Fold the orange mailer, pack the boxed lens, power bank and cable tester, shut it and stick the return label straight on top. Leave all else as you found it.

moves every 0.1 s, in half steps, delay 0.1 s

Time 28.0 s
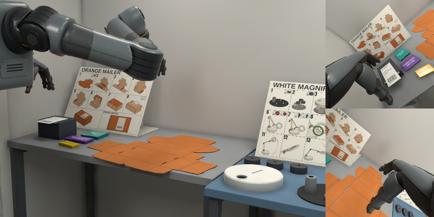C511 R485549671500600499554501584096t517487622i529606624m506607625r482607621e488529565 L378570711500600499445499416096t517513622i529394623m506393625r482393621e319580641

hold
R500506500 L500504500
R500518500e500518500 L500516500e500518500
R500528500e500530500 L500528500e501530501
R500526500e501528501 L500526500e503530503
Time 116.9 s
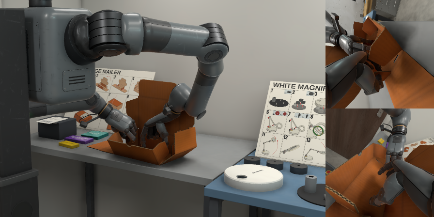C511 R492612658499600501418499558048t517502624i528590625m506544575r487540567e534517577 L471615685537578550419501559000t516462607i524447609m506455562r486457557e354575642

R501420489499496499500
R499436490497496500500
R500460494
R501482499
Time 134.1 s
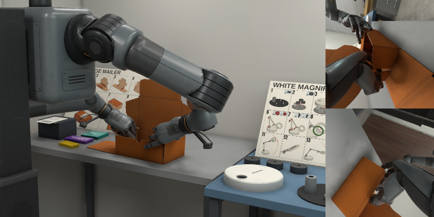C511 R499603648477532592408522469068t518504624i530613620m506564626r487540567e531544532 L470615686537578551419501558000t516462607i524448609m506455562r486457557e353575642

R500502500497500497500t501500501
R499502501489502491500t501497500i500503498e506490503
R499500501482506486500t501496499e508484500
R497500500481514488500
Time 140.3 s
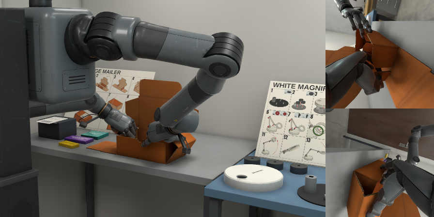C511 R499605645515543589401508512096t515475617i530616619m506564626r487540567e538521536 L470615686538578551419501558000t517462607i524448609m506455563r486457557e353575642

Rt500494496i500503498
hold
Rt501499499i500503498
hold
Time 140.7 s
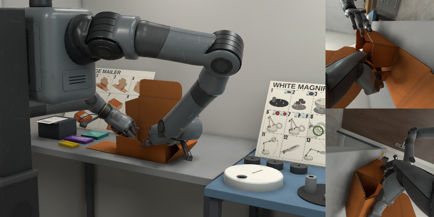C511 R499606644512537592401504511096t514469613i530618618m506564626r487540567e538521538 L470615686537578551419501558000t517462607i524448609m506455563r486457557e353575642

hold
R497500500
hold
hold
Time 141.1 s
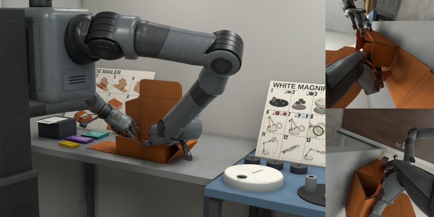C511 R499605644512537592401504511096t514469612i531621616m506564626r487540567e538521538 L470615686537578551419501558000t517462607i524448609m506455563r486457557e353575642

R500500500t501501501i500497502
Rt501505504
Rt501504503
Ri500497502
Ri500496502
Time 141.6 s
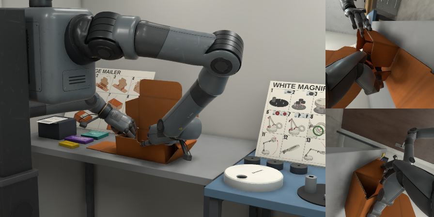C511 R499605644512537592401504511096t515473616i530619617m506564626r487540567e538521537 L470615686538578551419501558000t517462607i524448609m506455563r486457557e353575642

Rt501501501
Rt501503502i500501500
hold
hold
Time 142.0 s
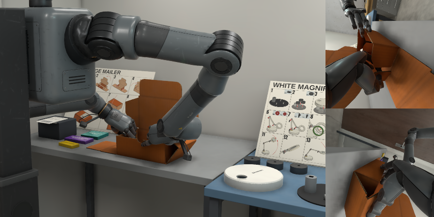C511 R499605644512537592401504511096t515477617i530617618m506564626r487540567e538521537 L470615686538578551419501558000t517462607i524448609m506455563r486457557e353575642

Rt501500500i500502499
hold
hold
Ri500499501
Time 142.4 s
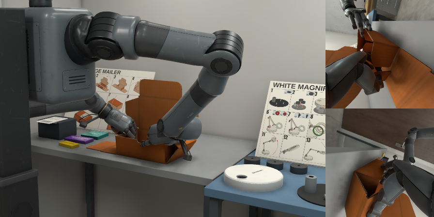C511 R499605644512537592401504511096t514476617i531620617m506564626r487540567e538521537 L470615686538578551419501558000t517462607i524448609m506455563r486457557e353575642

Ri500498501
hold
hold
R501490499
R500474494i500498501
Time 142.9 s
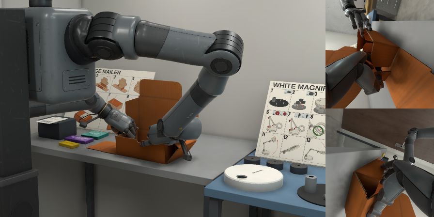C511 R499605644512537592401504511096t514475617i531619617m506564626r487540567e538521537 L470615686538578551419501558000t517462607i524448609m506455563r486457557e353575642

R502462493496500501500t501502501i500496502
R505458493490500504500i499495503
R509458495477498507500i500497502
R509468498474498507500i500502499
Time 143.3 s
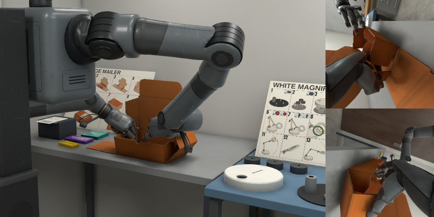C511 R499598642512541590401504511096t515477617i530616619m506564626r487540567e538515534 L470615686538578551419501558000t517462607i524448609m506455563r486457557e353575642

R506486500
R501498501i500503498
hold
R500500500500500500500 L500500500500500500500
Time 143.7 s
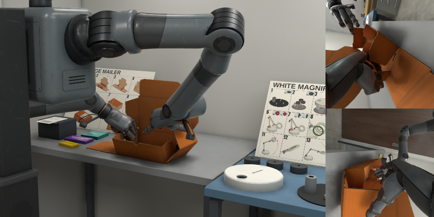C511 R501595642510552585401502510096t516478618i530616619m506564626r487540567e539508535 L470615686538578551419501558000t517462607i524448609m506455563r486457557e353575642

R504494499491500502500i500504498 L500500500
R507484499481500506500
R511474501471498507500
R513466502460498509500i500501499e491408559
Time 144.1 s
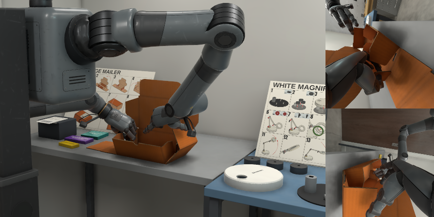C511 R502593641509557581401501510096t516478618i530617618m506564626r487540567e539503537 L470615686538578550419502558000t517462607i524448609m506455563r486457557e353575642

R517464501456498510500e481400571
R521464500453498510500e475414571
R533468495451496514500e482448551
R549474486452494519500i500499501e491482541
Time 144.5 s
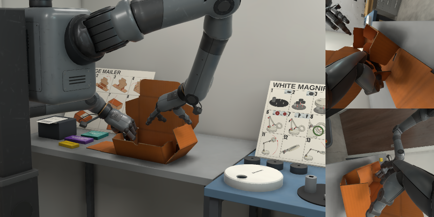C511 R505587641504580560400497509096t516478618i530618617m506564626r487540567e535484551 L470615686538578550419502558000t517462607i524448609m506455563r486457557e353575642

R555484480456494520500e495496537
R548490481465494518500i500501500e497504538
R529496490478496512500i500501500e499508525
R511498498490498504500
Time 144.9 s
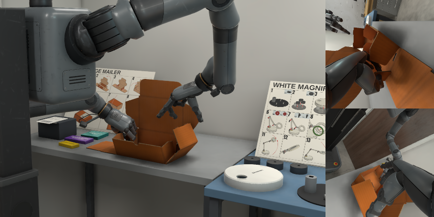C511 R516583636490594532401487508096t516478618i530618618m506564626r487540567e534481558 L471615686538578550419502558000t517462607i524448609m506455563r486457557e353575642

hold
hold
Rt500498499i500501499
Rt501506503i501506496
Rt502515506
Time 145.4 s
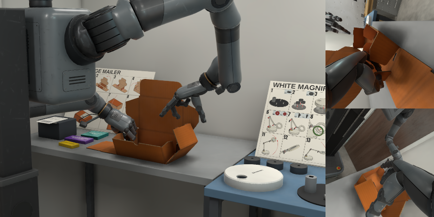C511 R517583635488595528401485508096t516477618i530619617m506564626r487540567e534482560 L471615686538578550419502558000t517462607i524448609m506455563r486457557e353575642

Rt502516506i501507495
Rt501512504i501507495
Ri501507495
Ri501507494
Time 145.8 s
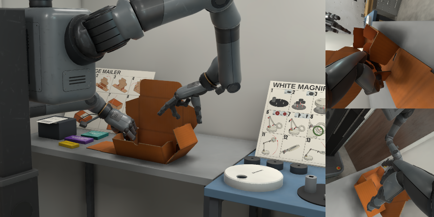C511 R517583636488595528401485508087t517492623i531627612m506564626r487540567e534482560 L470615686538578550419502558000t517462607i524448609m506455563r486457557e353575642

hold
Ri500504496
Ri501506494
Ri501507493
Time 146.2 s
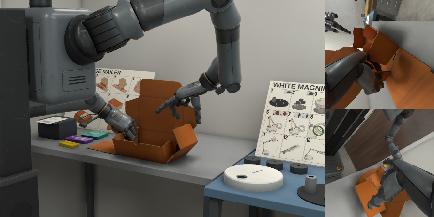C511 R517583636488595528401485508088t517494624i532634606m506564626r487540567e534482560 L470615686538578550419502558000t517462607i524448609m506455563r486457557e353575642

Ri501507493
Ri501505495
R503502497
R520512490500498506500i500502498e510524493 L500506500
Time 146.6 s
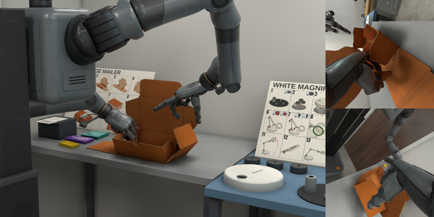C511 R517583636488595528401485508093t517494624i533642598m506564626r487540567e534482560 L470615686538578550419502558000t517462607i524448609m506455563r486457557e353575642

R538524482497498511500i500502497e518546490 L500510500
R536546483497498511500i500502497e520566495 L501514501
R523562490499496511500i500503497e517572504 L501516501
R507564499504494510500i500503496e512570508
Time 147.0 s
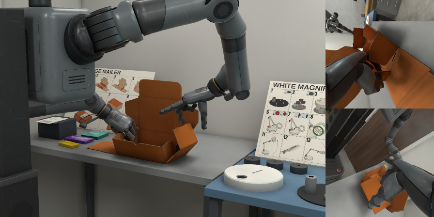C511 R522588632482595526402480507093t517494624i533643597m506564626r487540567e537491559 L470615686538577551419502558000t517462607i524448609m506455563r486457557e353575641

R495556510509496510500i500502497e508564503
R479532516515498511500i500498502e506552486 L500516503
R466512519523500511500e507542472
R463502522531502510500
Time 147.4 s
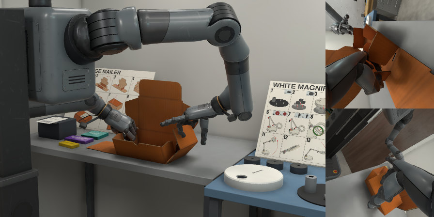C511 R521599634473591532404471502094t517494624i534645594m506564626r487540567e539505559 L471615686538577551419502558000t517462607i524448609m506455563r486457557e353576641

R462502521534504507500i500499501 Lt503483491
R462506521537504502500
R464508519541506498500
R467512517544506492500 L500516503
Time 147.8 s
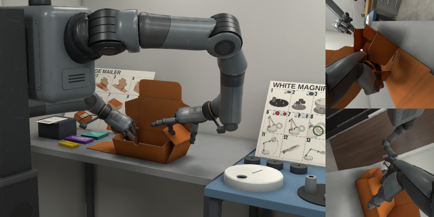C511 R512599639469578554406466495092t517494624i533643596m506564626r487540567e540511552 L471615686538577551419502558000t517462607i524448609m506455562r486457557e353575641

R472514514545506487500
R478514512546506483500
R482516510545504478500
R487518509544502477500
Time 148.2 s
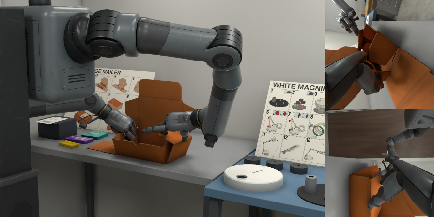C511 R505601642478557579403477490093t517494624i533643596m506564626r487540567e539519543 L471615686538577551419502558000t517462607i524448608m506455562r486457557e353575641

R490518509542500475500t500501499
R491518508541500474500t500501499e491538478
R494518505538500476500t501503499
R498512504523500484500
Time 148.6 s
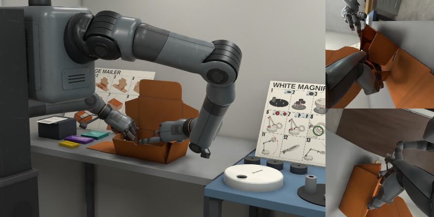C511 R503603644488532594401500487094t517493623i533643596m506564626r487540567e537528536 L471615685538577551419502558000t517462607i524448608m506455562r486457557e353575641

Rt501504501
R500504503
Rt501502502
Rt501505502i499496505
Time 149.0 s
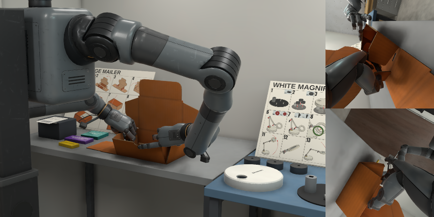C511 R503603644490522597401509488092t518495623i533643596m506563626r487540567e536531534 L470615686538577551419502558000t516462607i524448608m506455562r486457557e353576641

Rt501507502i500497504
Rt501507502i500497504
Rt501505501i500496504
Rt501503501i499496504
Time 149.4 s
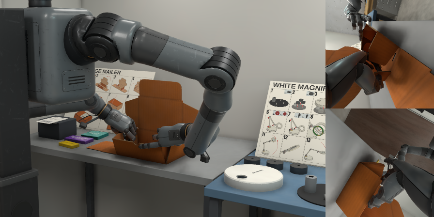C511 R503603644490522597401509488089t517496624i533640600m506564626r487540567e536531534 L471615686538577551419502558000t516462607i524448608m506455562r486457557e353576641

Rt501500500i499496504
Rt501498500i500496504
Rt501497499i500496504
hold
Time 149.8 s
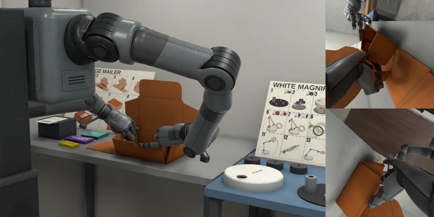C511 R503603644490522597401509488087t517495624i532635605m506563626r487540567e536531534 L470615686538577551419502558000t516462607i524448608m506455562r486457557e353576641

Rt501500499i499495504
Ri499494505
Rt501501500
Rt501501501
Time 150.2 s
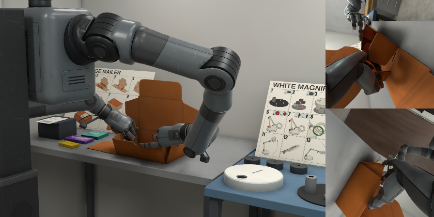C511 R502603644490522597401509488087t517494623i532631609m506563626r487540567e536531534 L470615686538577551419502558000t516462607i524448608m506455562r486457557e353576641

Rt501502502i499493505
R500506503500504503500t501503502
R500506503500508506500
R499506501498510507500
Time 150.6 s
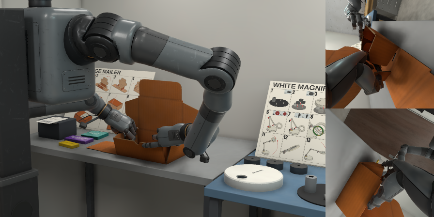C511 R502604644491522597401508489084t517494624i531625613m506563626r487540567e536531534 L470615686538577551419502558000t516462607i524448609m506455562r486457557e353576641

R499506501498512507500
R499508499498512507500 Lt505483490i499514489
R499508499498512507500
R499508501497512508500t502501500
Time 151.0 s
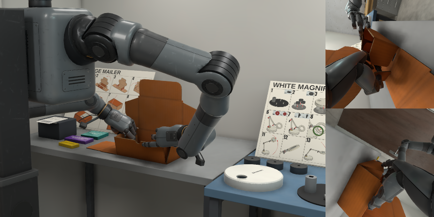C511 R502604644498521598400504497084t516494624i531624614m506563626r487540567e534533531 L470615686538577551419502558000t516462607i524448608m506455562r486457557e353576641

R497506503497510511500i500497502
R497506503497508511500t503503500i500496503
R497506503497508511500t502505500
R497504503498508510500i499497502
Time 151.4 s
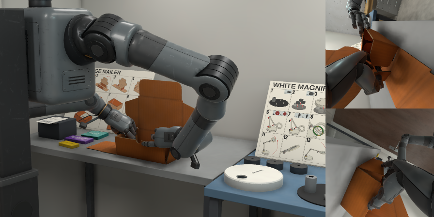C511 R502605644503523597400497504083t517493623i531623615m506564626r487540567e533535528 L471615686538577551419502558000t517462607i524448608m506455562r486457557e353576641

R497504503498508510500t501504501
hold
hold
hold
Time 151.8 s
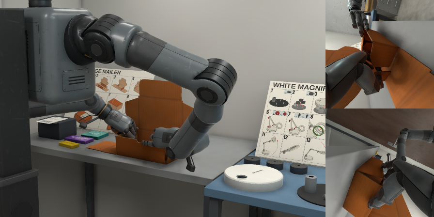C511 R501605643507525597401491509080t518495623i531620617m506564626r487540567e532537527 L471615686538577551419502558000t517462607i524448608m506455562r486457557e353576641

Rt501508500i500498501
Rt502511500i500497502
Ri500496502
Rt501509500i499495503
Rm500499500
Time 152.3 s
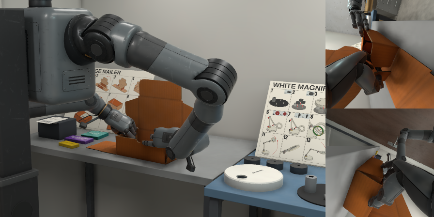C511 R501605643507525597401491509077t519498623i530619617m506565627r487540567e532537527 L471615686538577551419502558000t517462607i524448608m506455562r486457557e353576641

Rt500506500
Rm500498499
hold
hold
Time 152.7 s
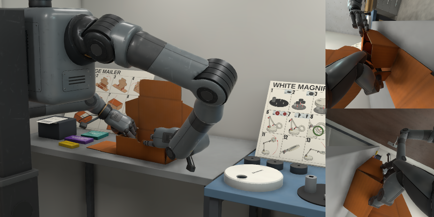C511 R501605643507525597401491509074t519500623i530617619m506565627r487540567e532537527 L471615686538577551419502558000t517462607i524448608m506455562r486457557e353576641

R497502506496498498500
R495502507493496495500
R495504507490498492500
R495504507488500492500
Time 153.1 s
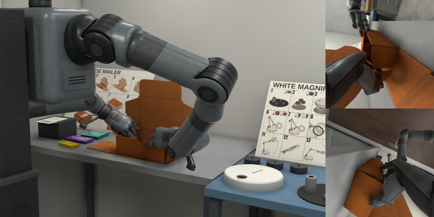C511 R501605643506527596401493509073t518500623i530616619m506564626r487540567e533536527 L471615686538577551419502558000t517462607i524448608m506455562r486457557e353576641

R495504507486502494500
R495506507486502494500
R497506506486502494500
R497506506488502492500
